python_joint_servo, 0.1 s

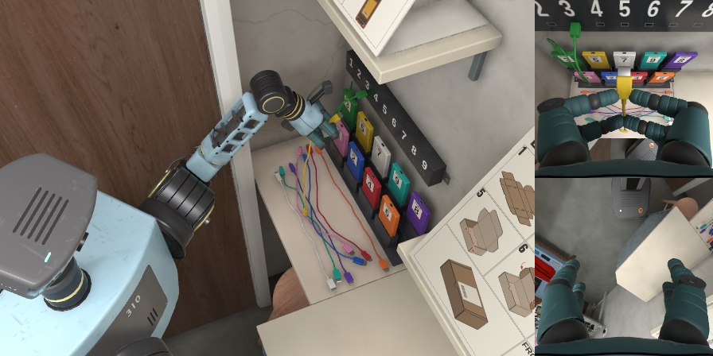R joints 150 29 -103 96 144 -103 -23, 330 -81 565, 0 0 -100, 0 100 0, 112, tips 19 -66 131, 19 66 131, -19 66 131, -19 -66 131. L joints -33 23 89 131 51 -101 96, 175 631 322, 40 47 -79, 76 -65 0, 9, tips 19 13 107, 19 -13 107, -19 -6 107, -19 5 107. Torso joints 851. Base. Camera 502 -124 1240, -34 50 -80, 87 49 -6
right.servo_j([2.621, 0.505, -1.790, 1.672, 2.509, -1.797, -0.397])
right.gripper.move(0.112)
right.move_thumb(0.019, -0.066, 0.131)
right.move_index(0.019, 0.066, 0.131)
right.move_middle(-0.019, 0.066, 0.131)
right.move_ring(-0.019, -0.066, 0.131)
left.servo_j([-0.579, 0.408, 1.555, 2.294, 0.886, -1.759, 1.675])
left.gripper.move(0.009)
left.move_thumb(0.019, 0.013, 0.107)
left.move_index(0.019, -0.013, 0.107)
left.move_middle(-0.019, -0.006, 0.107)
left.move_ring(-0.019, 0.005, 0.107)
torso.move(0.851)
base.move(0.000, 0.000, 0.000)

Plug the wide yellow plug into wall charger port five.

right.servo_j([2.621, 0.502, -1.790, 1.668, 2.510, -1.798, -0.397])
left.servo_j([-0.626, 0.610, 1.466, 2.075, 0.905, -1.803, 1.746])
left.gripper.move(0.000)
left.move_thumb(0.019, 0.002, 0.099)
left.move_index(0.019, 0.004, 0.093)
left.move_middle(-0.019, 0.011, 0.092)
left.move_ring(-0.019, -0.012, 0.092)
